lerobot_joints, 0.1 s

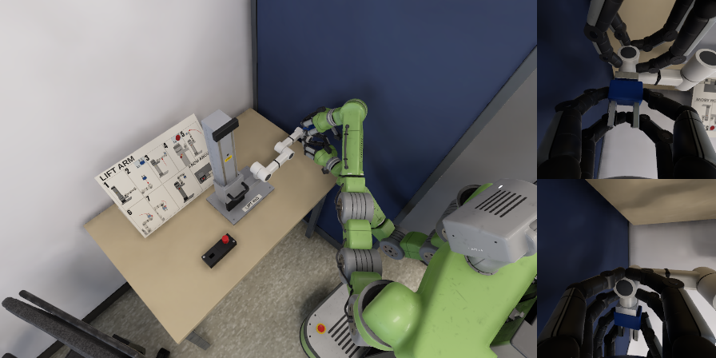R joints -6 -6 33 101 -8 -54 -58, 681 -200 900, 98 -17 -12, 17 99 -1, 0, tips 19 -7 141, 18 5 140, -18 19 145, -18 -16 144. L joints -42 65 24 32 118 106 98, 702 -196 978, 68 3 -73, -11 99 -5, 37, tips 18 25 146, 18 -28 146, -18 -5 139, -18 4 140. Torso joints 490. Base. Camera 165 486 1860, 41 -37 -83, -65 -76 2
{"right_j1.pos": -6.4, "right_j2.pos": -5.9, "right_j3.pos": 32.8, "right_j4.pos": 100.6, "right_j5.pos": -7.8, "right_j6.pos": -54.1, "right_j7.pos": -58.4, "right_grip.pos": 0, "right_thumb_x.pos": 19.1, "right_thumb_y.pos": -7.4, "right_thumb_z.pos": 141.2, "right_index_x.pos": 18.4, "right_index_y.pos": 5.3, "right_index_z.pos": 140.5, "right_middle_x.pos": -18.4, "right_middle_y.pos": 19.2, "right_middle_z.pos": 144.8, "right_ring_x.pos": -18.4, "right_ring_y.pos": -16.1, "right_ring_z.pos": 144.2, "left_j1.pos": -41.9, "left_j2.pos": 65.2, "left_j3.pos": 23.9, "left_j4.pos": 31.6, "left_j5.pos": 117.7, "left_j6.pos": 105.7, "left_j7.pos": 98.4, "left_grip.pos": 29, "left_thumb_x.pos": 17.7, "left_thumb_y.pos": 25.0, "left_thumb_z.pos": 146.0, "left_index_x.pos": 18.4, "left_index_y.pos": -27.7, "left_index_z.pos": 146.2, "left_middle_x.pos": -18.4, "left_middle_y.pos": -5.3, "left_middle_z.pos": 139.5, "left_ring_x.pos": -18.4, "left_ring_y.pos": 4.4, "left_ring_z.pos": 139.6, "t1.pos": 489.5, "forward.pos": 0.0, "left.pos": 0.0, "turn_left.pos": 0.0}

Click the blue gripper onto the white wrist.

{"right_j1.pos": -6.2, "right_j2.pos": -5.8, "right_j3.pos": 33.6, "right_j4.pos": 101.1, "right_j5.pos": -7.3, "right_j6.pos": -55.2, "right_j7.pos": -58.5, "right_grip.pos": 0, "right_thumb_x.pos": 18.0, "right_thumb_y.pos": -0.4, "right_thumb_z.pos": 137.2, "right_index_x.pos": 18.4, "right_index_y.pos": -9.0, "right_index_z.pos": 132.3, "right_middle_x.pos": -18.4, "right_middle_y.pos": -10.8, "right_middle_z.pos": 129.9, "right_ring_x.pos": -18.4, "right_ring_y.pos": 11.4, "right_ring_z.pos": 130.2, "left_j1.pos": -41.9, "left_j2.pos": 63.8, "left_j3.pos": 23.2, "left_j4.pos": 32.1, "left_j5.pos": 118.3, "left_j6.pos": 104.6, "left_j7.pos": 99.4, "left_grip.pos": 17, "left_thumb_x.pos": 18.2, "left_thumb_y.pos": -11.0, "left_thumb_z.pos": 129.1, "left_index_x.pos": 20.4, "left_index_y.pos": 23.4, "left_index_z.pos": 116.3, "left_middle_x.pos": -18.4, "left_middle_y.pos": 19.6, "left_middle_z.pos": 123.5, "left_ring_x.pos": -18.4, "left_ring_y.pos": -20.4, "left_ring_z.pos": 123.3, "t1.pos": 489.4, "forward.pos": 0.0, "left.pos": 0.1, "turn_left.pos": 0.0}
